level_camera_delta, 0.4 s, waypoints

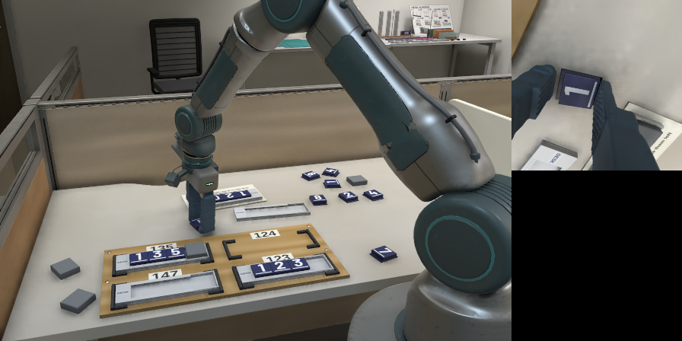R -141 515 975, -9 99 14, -52 -16 84, 44. Base. Camera 532, 0 38 93, 100 0 0

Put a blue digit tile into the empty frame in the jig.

R500500500500500500485 B500500500
